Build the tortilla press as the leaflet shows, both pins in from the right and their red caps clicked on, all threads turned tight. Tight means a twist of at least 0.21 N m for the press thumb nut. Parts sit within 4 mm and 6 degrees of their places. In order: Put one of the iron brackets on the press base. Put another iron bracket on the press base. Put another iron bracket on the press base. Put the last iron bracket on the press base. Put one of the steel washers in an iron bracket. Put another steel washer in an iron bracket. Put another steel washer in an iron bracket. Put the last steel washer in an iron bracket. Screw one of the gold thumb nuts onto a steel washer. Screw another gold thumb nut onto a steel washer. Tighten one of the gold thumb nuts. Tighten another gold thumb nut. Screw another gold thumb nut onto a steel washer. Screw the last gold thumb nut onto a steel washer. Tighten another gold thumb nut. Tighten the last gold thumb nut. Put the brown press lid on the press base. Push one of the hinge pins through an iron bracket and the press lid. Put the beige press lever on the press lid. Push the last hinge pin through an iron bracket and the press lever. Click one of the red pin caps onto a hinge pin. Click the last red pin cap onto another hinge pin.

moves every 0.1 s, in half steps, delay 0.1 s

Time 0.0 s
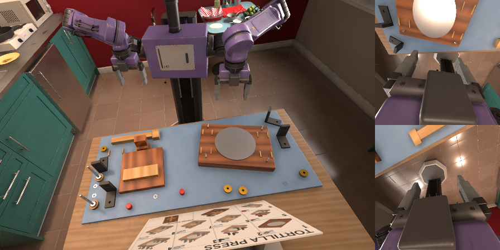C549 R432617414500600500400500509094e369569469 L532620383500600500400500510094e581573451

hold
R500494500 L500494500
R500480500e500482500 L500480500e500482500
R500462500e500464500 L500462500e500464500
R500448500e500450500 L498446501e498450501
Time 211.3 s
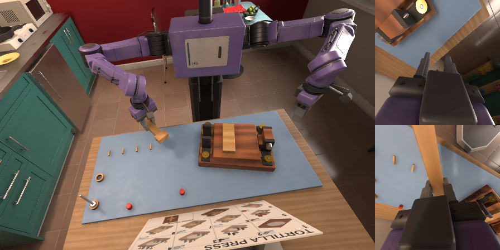C549 R452647376500600500582500557029e390592433 L597638370500600500576500565038e641584441

R625468480500596500500
R627472479500594500500
R628478477499594498500
R628482477499596498500e593506419
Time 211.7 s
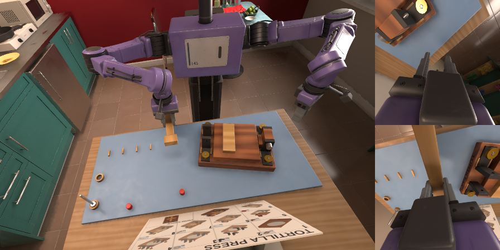C549 R473642373499600500600501506029e400590420 L597638370500600500576500565038e641584441

R629486478497596499500
R627490479497596499500
R626492477497596499500
R623496479500596500500
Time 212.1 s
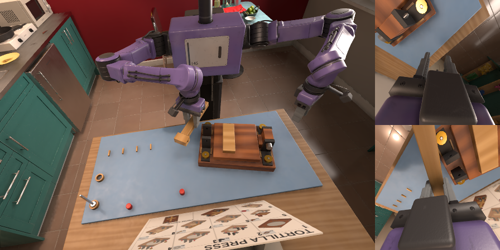C549 R500639368500600500580500440029e424591403 L597638370500600500576500565038e641584441

R618498478500596500500
R612504479499596498500
R602506480497594499500
R586512484497592499500
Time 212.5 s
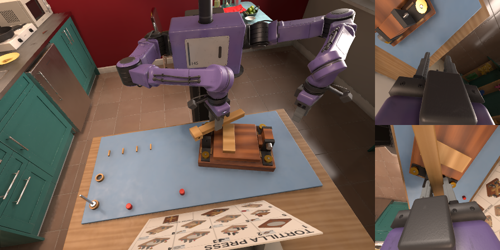C549 R521639365500600501530501405029e445593398 L597638370500600500576500565038e641584441

R558512489497578499500
R533514492499560498500
R510516494500534500500
R501516497500514500500
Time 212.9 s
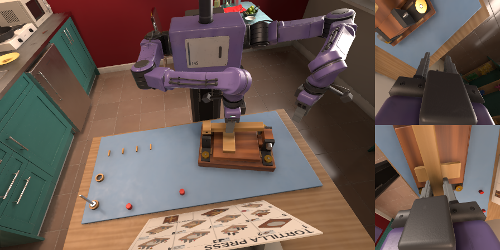C549 R530641363500600500491500400029e453596397 L597638370500600500576500565038e641584441

R497512499
hold
hold
hold
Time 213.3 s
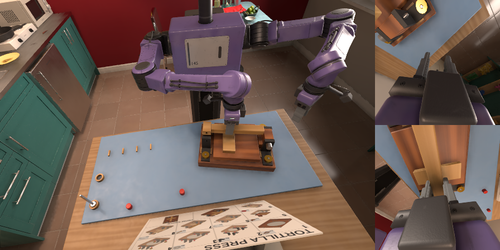C549 R530644363500600500488500401029e453598397 L597638370500600500576500565038e641584441

hold
hold
hold
R498498501
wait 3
R500500500
R499504498499500498500
R499506498499500496500
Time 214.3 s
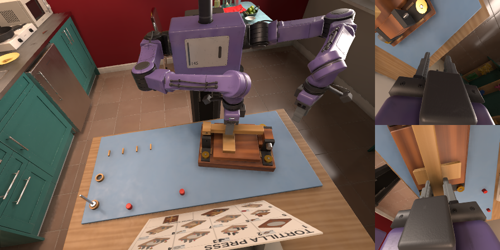C549 R529644363500600500488500401029e453598397 L597638370500600500576500565038e641584441

R497506499
R498508501
R498510501
R501512502
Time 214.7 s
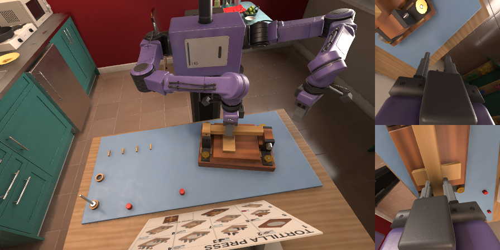C549 R529645363501600499488499401029e452599397 L597638370500600500576500565038e641584441

R500514500
R500500500500500500500
R500496500501500497500
hold
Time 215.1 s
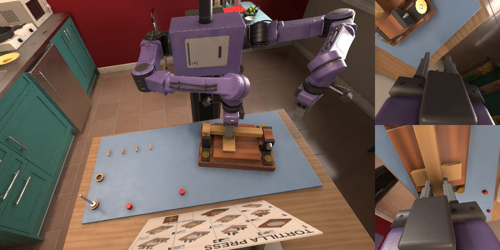C549 R529646363500600499488499401029e452599397 L597638370500600500576500565038e641584441

hold
hold
hold
R501492502499502498500
R500488500
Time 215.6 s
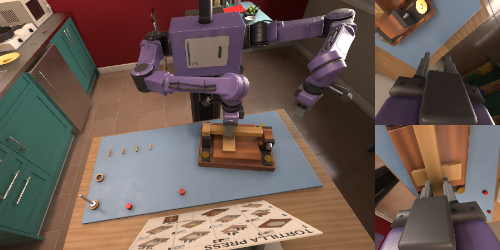C549 R529646363501600499488499401029e452599397 L597638370500600500576500565038e641584441

R500488500
hold
hold
hold
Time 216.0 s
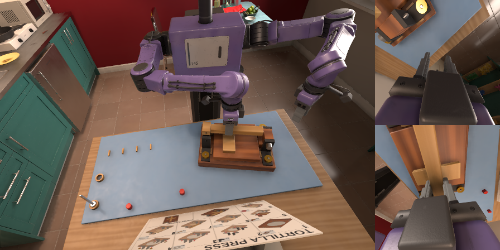C549 R529644363502600499487499401029e452599397 L597638370500600500576500565038e641584441

hold
R499502503500498496500
R499506503500498494500
R499510503500498494500
R500512500
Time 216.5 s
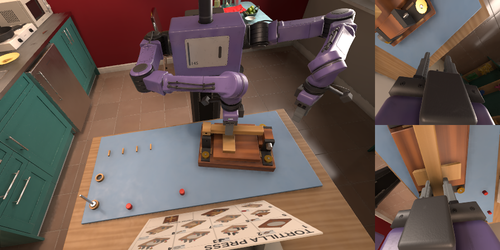C549 R529645363504600499488500401029e450600397 L597638370500600500576500565038e641584441

R501514502
R501512502
R501510502
R500510500
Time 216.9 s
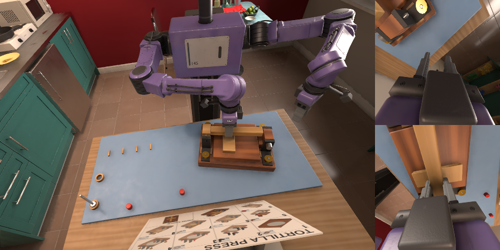C549 R529647363505600499489500401029e450602397 L597638370500600500576500565038e641584441

R500510500
R498512501
R500512500
R500512500
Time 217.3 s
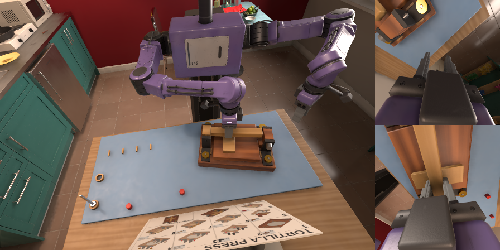C549 R529649363505600499489500401029e449603397 L597638370500600500576500565038e641584441

R500510500
R498510501
R498510501
R500510500
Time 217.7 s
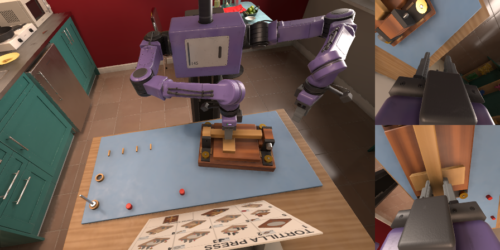C549 R529652363505600499489500401029e449605397 L597638370500600500576500565038e641584441

R500506500
R500498500
hold
hold
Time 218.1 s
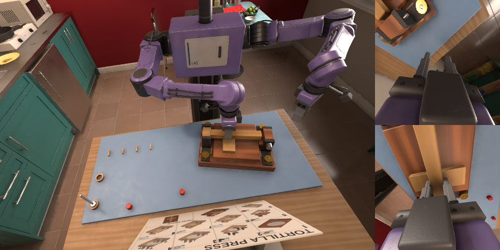C549 R529652363505600499489500401029e449605397 L597638370500600500576500565038e641584441

hold
hold
hold
R500500500500500500513
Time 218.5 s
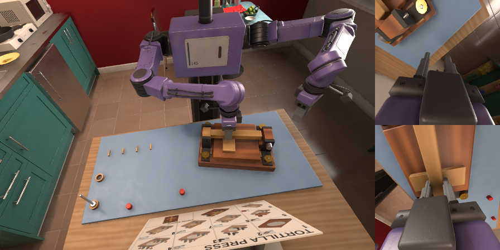C549 R529652363505600499489500401029e449605397 L597638370500600500576500565038e641584441

hold
hold
hold
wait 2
R498470501
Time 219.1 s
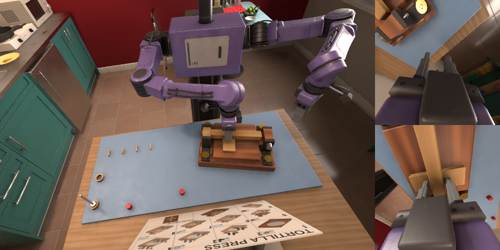C549 R529652363505600499489500401042e449605397 L597638370500600500576500565038e641584441

R491444499499500503500
R458436486496492517500
R419452473492484535488
R385468456489480545500
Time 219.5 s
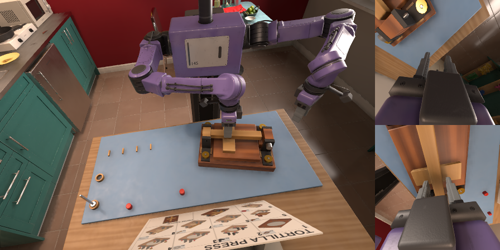C549 R525644362499600497492497400042e448595397 L597638370500600500576500565038e641584441

R367482448487480546500
R358492443488480541500
R356496444490480540500
R358500443491482538500
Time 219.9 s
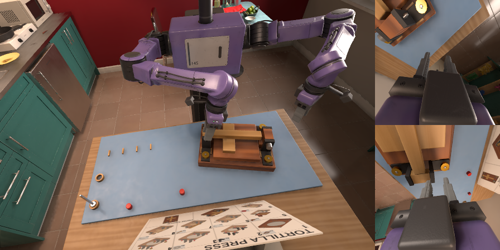C549 R501640352473595488507489401030e440585400 L597638370500600500576500565038e641584441

R360502442491482538500
R360504442490484536500
R360506442490484536500
R360508442490484536500
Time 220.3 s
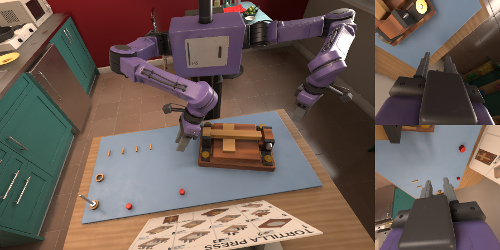C549 R475641341454586478520487403030e432581403 L597638370500600500576500565038e641584441

R362510442491482538500
R363514443491482538500
R365518443488482537500
R366522442488482537500
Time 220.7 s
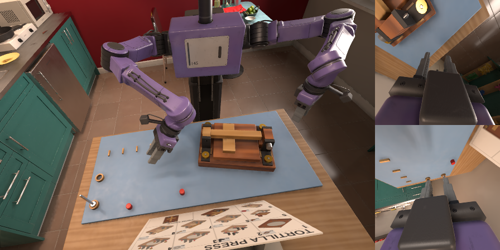C549 R449643331438572468534488407030e424582406 L597638370500600500576500565038e641584441

R366528442488482537500
R369534443489482538500
R374542445490480540500
R383554446489480543500
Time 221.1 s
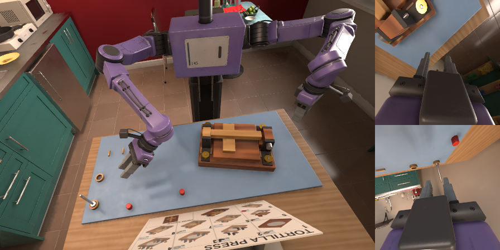C549 R424648320427553456546491412030e418587407 L597638370500600500576500565038e641584441

R395566450488478541500
R423570461490480536500
R451562472492484529500
R473542480495490519500
